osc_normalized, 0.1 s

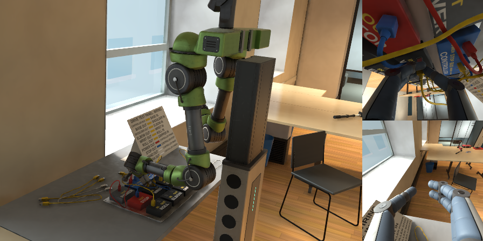R 468 -633 427, 15 -93 -34, -98 -19 8, 24, tips 0 -21 145, 12 20 146, -12 20 146. L 359 31 75, -12 -56 -82, 90 -41 15, 1, tips 0 9 144, 12 -2 143, -12 -16 148. Base. Camera -551 1465 927, 44 -85 -29, -88 -48 7

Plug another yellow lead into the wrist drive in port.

[0.000, 0.000, 0.000, 0.000, 0.000, 0.000, 0.62, 0.000, 0.000, 0.000, 0.000, 0.000, 0.000, 0.000, 0.000, 0.000, -0.006, -0.008, -0.008, 0.000, 0.000, 0.000, 1.00, 0.000, 0.000, 0.000, 0.000, 0.000, 0.000, 0.000, 0.000, 0.000, 0.000, 0.000, 0.000]
